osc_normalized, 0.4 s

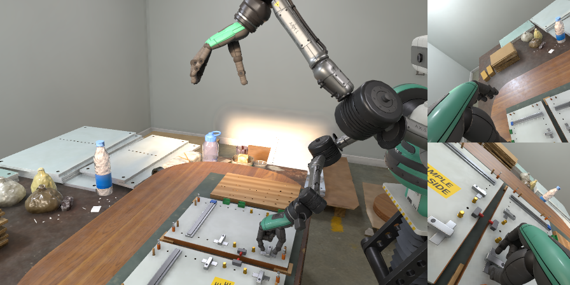R 435 66 230, 2 -1 -100, 98 -21 2, 12, tips 15 28 124, 15 66 126, 7 43 71, -10 40 62, -22 40 56. L 597 142 768, 0 0 -100, -100 0 0, 96, tips 15 12 123, 21 -106 124, 4 -106 125, -13 -107 122, -28 -104 102. Base. Camera 484 937 884, 15 -93 -33, -99 -16 2

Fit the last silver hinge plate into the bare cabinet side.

[0.001, 0.000, 0.050, 0.000, 0.000, 0.000, 0.63, -0.001, -0.037, 0.000, 0.001, 0.033, -0.006, -0.006, -0.001, 0.008, 0.000, 0.005, 0.010, 0.002, -0.006, 0.006, 0.000, 0.000, 0.000, 0.000, 0.000, 0.000, -1.00, 0.000, 0.000, 0.000, 0.000, 0.000, 0.000, 0.000, 0.000, 0.000, 0.000, 0.000, 0.000, 0.000, 0.000, 0.000, 0.000, 0.000, 0.000]
